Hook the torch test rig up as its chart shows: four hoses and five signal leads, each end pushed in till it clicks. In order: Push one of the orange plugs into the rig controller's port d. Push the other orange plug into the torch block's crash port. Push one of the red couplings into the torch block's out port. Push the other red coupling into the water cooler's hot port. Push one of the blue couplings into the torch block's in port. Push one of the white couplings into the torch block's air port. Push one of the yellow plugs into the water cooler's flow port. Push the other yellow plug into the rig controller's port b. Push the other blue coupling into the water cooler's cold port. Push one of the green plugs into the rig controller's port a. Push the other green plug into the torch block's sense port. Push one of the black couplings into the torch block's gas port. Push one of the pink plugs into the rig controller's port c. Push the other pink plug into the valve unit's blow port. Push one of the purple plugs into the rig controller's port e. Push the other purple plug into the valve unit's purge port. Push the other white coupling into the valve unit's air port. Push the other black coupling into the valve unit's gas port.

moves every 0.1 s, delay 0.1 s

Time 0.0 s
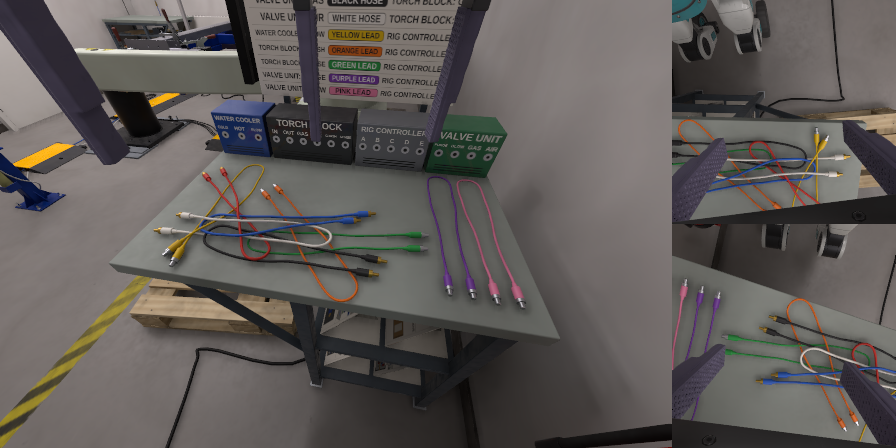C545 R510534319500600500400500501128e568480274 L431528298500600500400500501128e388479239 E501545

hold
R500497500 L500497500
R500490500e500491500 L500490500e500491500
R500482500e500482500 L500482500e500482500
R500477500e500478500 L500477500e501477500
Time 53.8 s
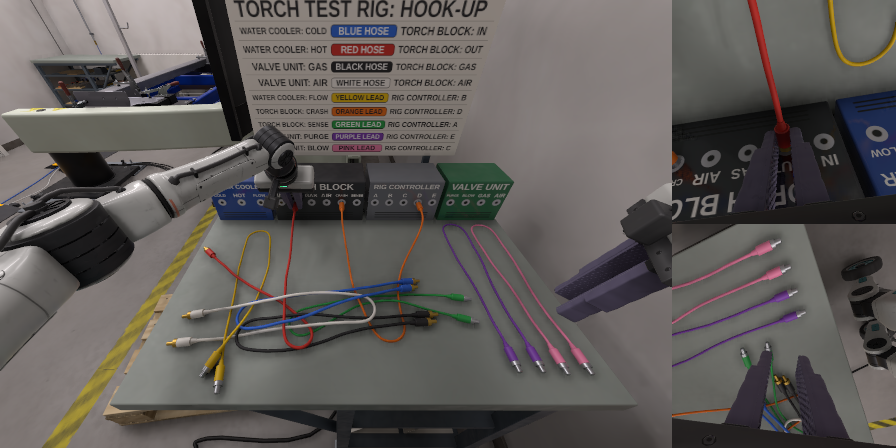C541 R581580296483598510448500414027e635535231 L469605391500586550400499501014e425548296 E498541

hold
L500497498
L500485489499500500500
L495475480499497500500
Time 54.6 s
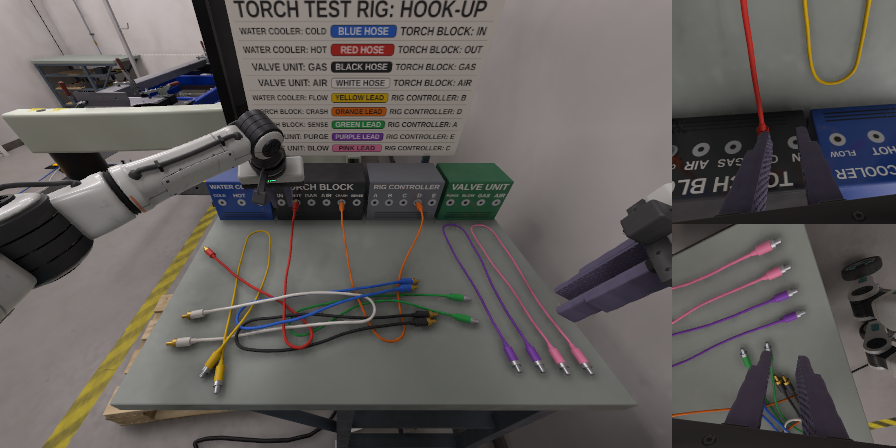C541 R581580296483598510448500414027e635535231 L457596379490588547402500480027e410546292 E498541

L440507472497469499500e472499488
L439507472497470498500
L440509473497474498500
L443511475497478499500
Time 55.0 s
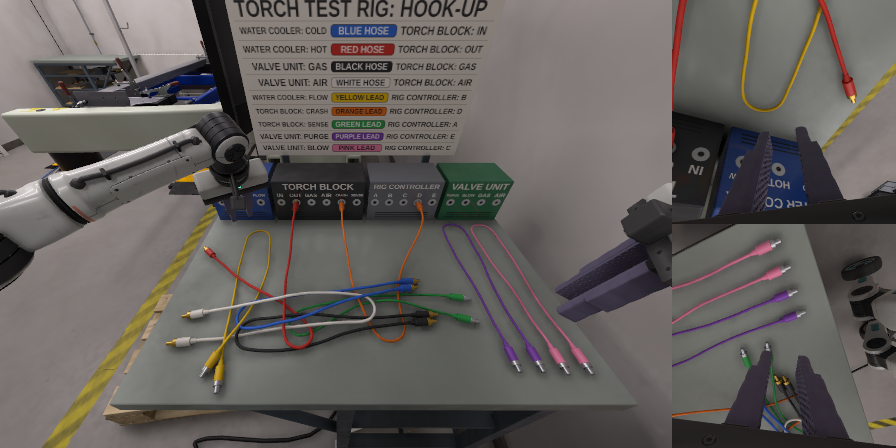C541 R581580296483598510448500414027e635535231 L434598368475589538417501444027e401546288 E498541

L455510479498484499500
L469507485499490499500
L485503493499495500500
L496501498
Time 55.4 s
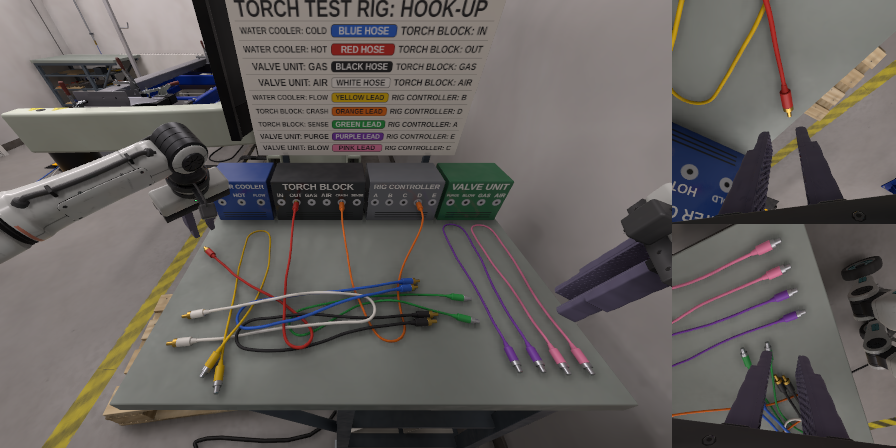C541 R581580296483598510448500414027e635535231 L414602359469591528434501424027e390548281 E498541

hold
L500500500
hold
hold
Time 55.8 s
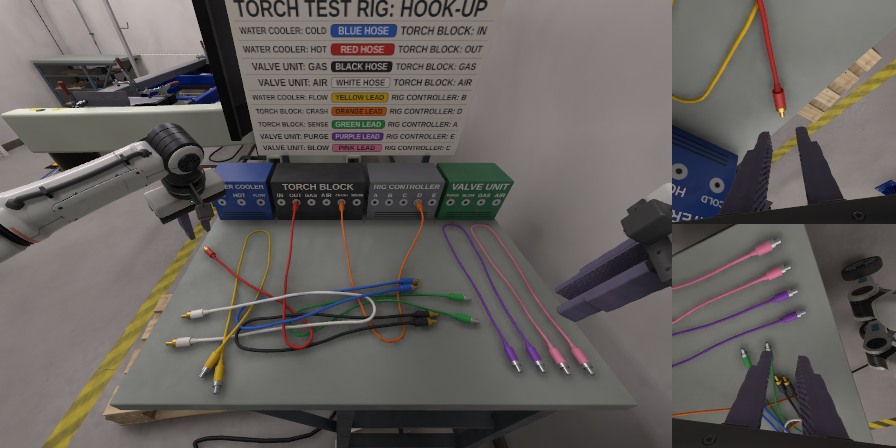C541 R581580296483598510448500414027e635535231 L414602359468591528435500424027e390548281 E498541

hold
hold
hold
hold
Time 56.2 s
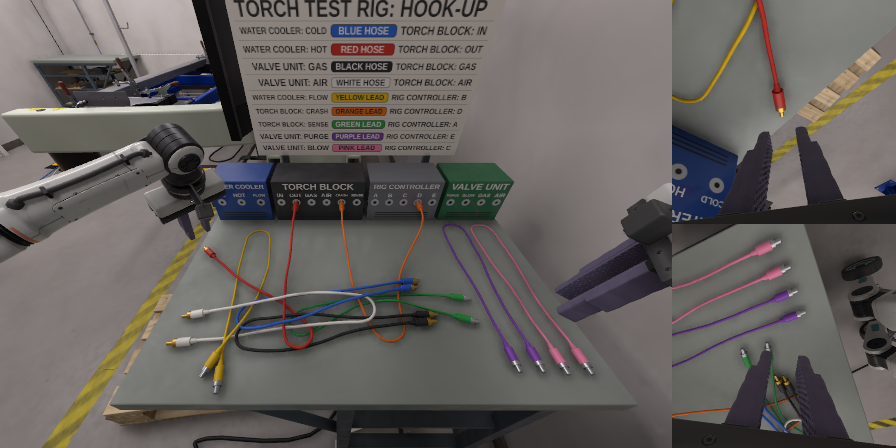C541 R581580296483598510448500414027e635535231 L414602359468591527435500424027e390548281 E498541

hold
hold
hold
hold
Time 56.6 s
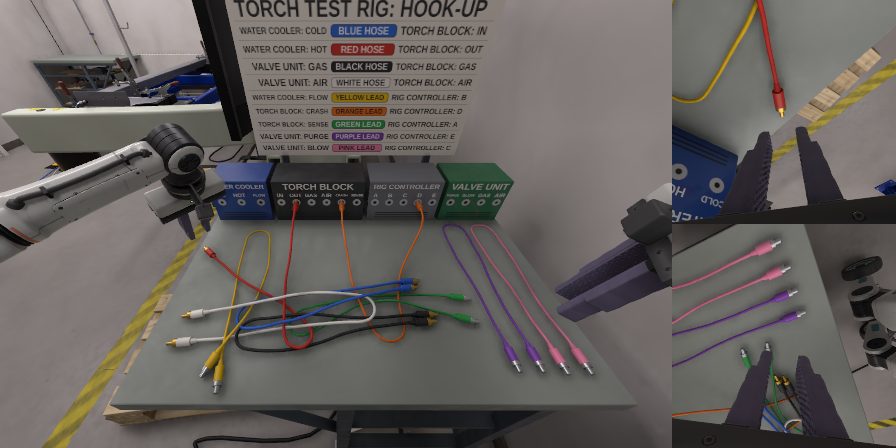C541 R581580296483598510448500414027e635535231 L414602359468591528435500424027e390548281 E498541

hold
L500515500e500504499
L500530501e500509498
L500537501e501513498
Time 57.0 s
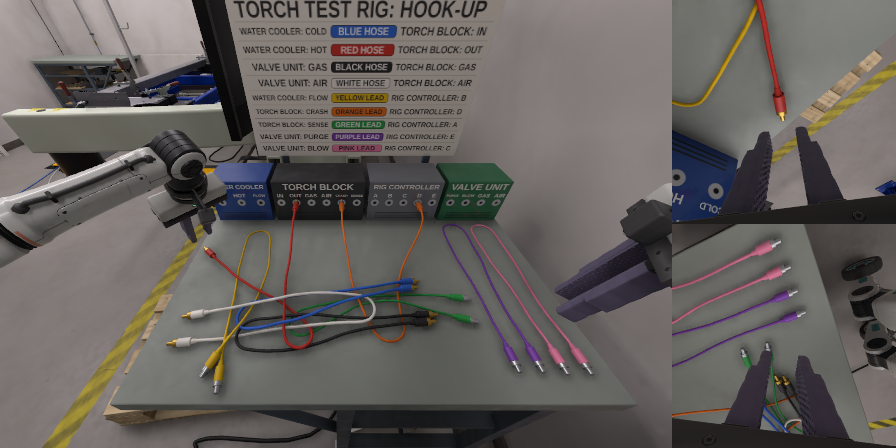C541 R581580296483598510448500414027e635535231 L414609359468591527435500424027e390550281 E498541

L501536501e502514498
L500528500
L500518499
L500508500
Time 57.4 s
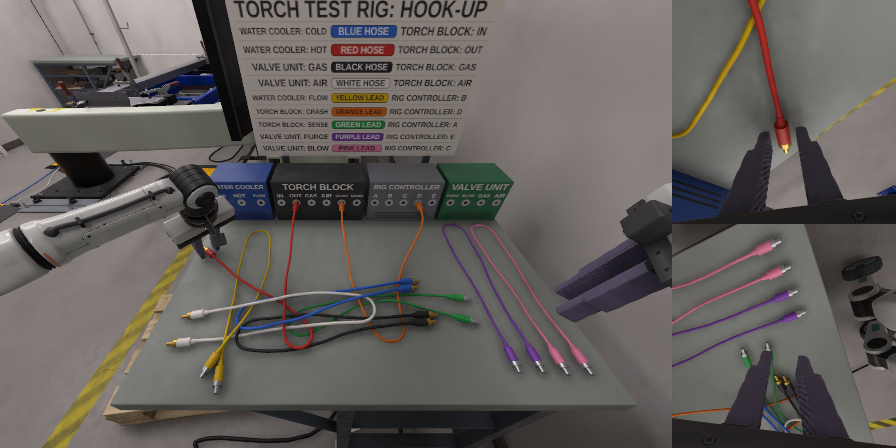C541 R581580296483598510448500414027e635535231 L414621359468591527435500424027e391555280 E498541

hold
hold
L500500500500500500473
hold
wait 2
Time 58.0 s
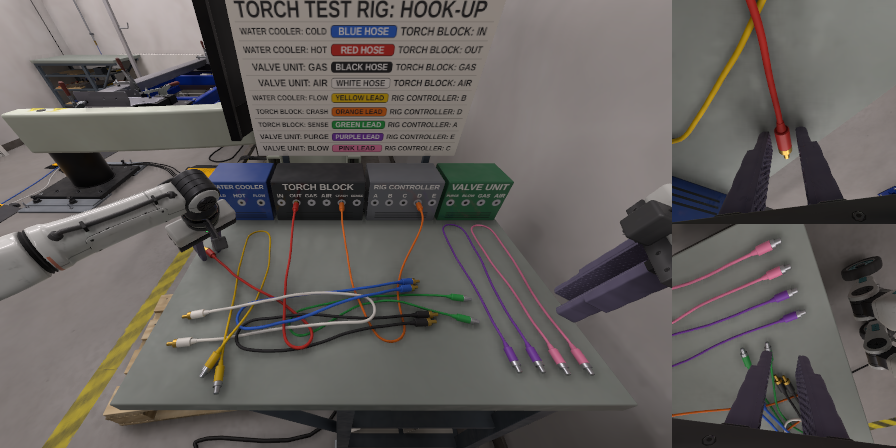C541 R581580296483598510448500414027e635535231 L414621359468591527435500424016e391556280 E498541

hold
hold
hold
hold
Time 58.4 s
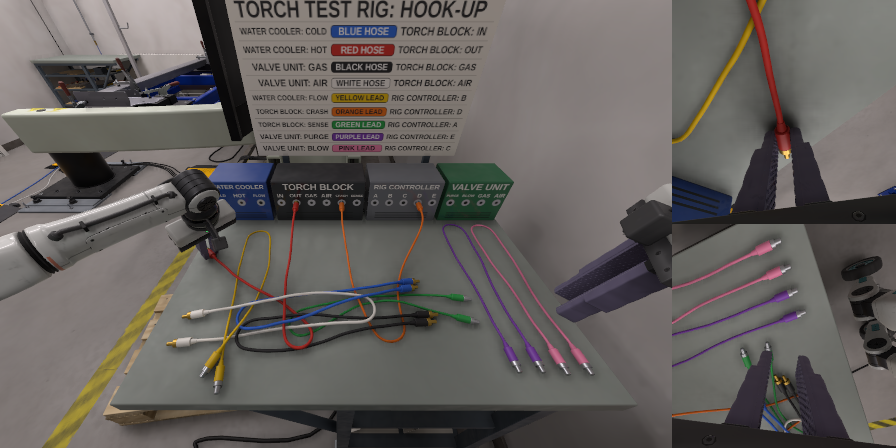C541 R581580296483598510448500414027e635535231 L414621359468591527435500424014e391556280 E498541

hold
hold
hold
hold
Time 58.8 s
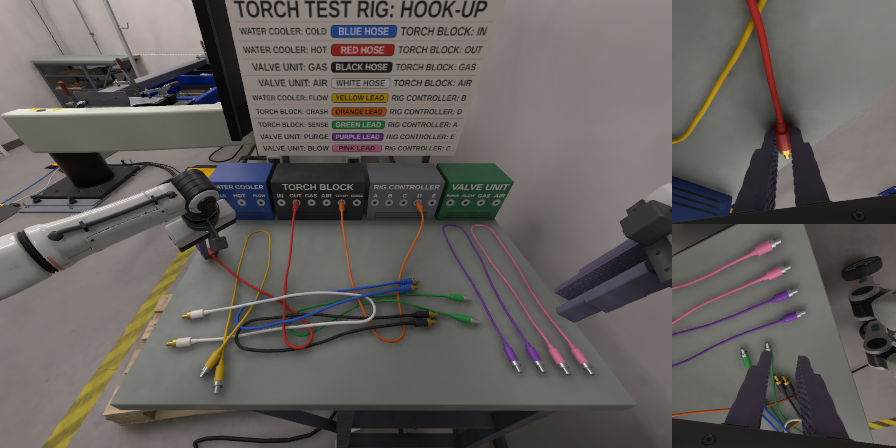C541 R581580296483598510448500414027e635535231 L414621359468591527435500424014e391556280 E498541

hold
hold
L505488496
L509474492
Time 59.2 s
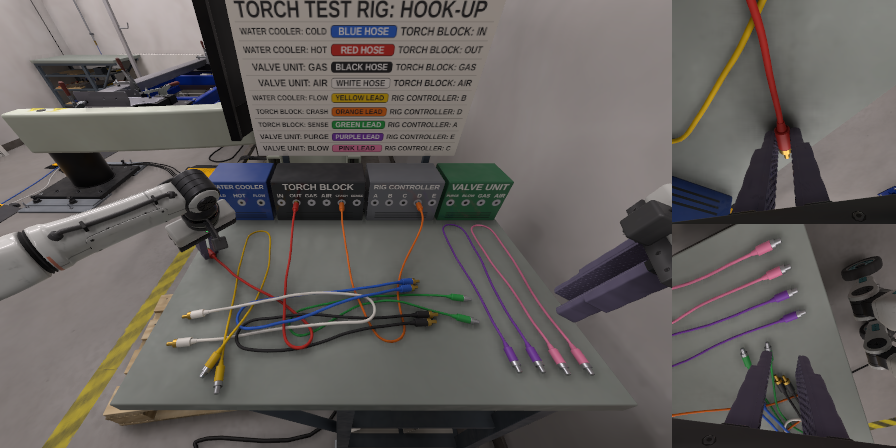C541 R581580296483598510448500414027e635535231 L414621359468591527435500424014e391556280 E498541

L507458494500501500500
L504449500500504500500
L508451508500516500500e496478501
L514462514500528501500e494481498
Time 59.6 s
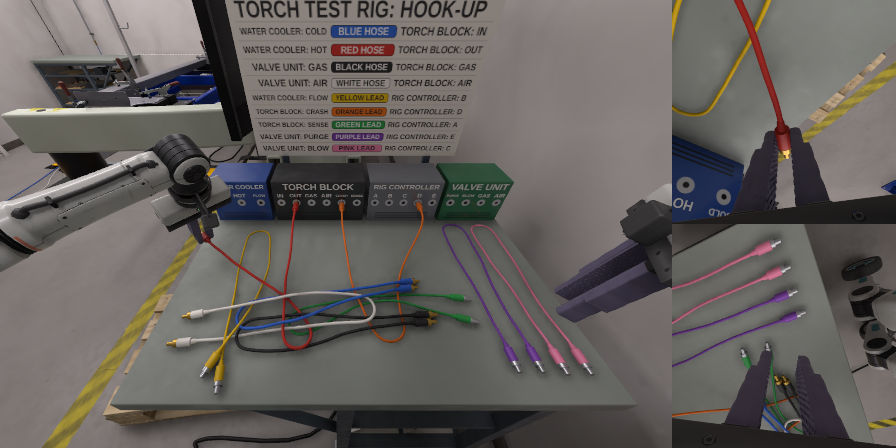C541 R581580296483598510448500414027e635535231 L417602358470591530430501428014e390550280 E498541

L517480519501535501500e493489496
L518497525502537501500
L517511531502536500500
L516519535501532500500
